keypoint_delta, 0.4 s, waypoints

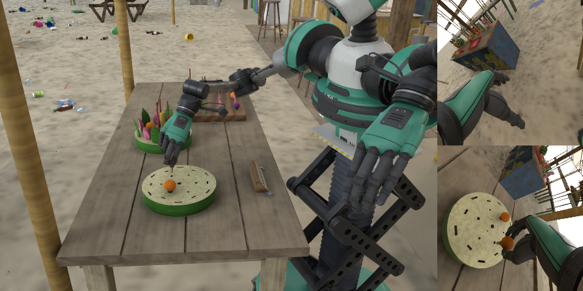R -139 541 980, -34 94 7, -19 0 -98, 30, tips 15 23 124, 24 68 125, 6 68 125, -9 40 62, -21 40 56. L 247 331 511, 1 100 0, 74 0 67, 96, tips 15 12 123, 21 -106 124, 4 -106 125, -13 -107 122, -28 -104 102. Base. Camera 612, 0 45 89, 100 0 0

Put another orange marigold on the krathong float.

R500502501496500484502500514t500504499i500498499m500499499r500500500l500500500 L500500500 B500500500
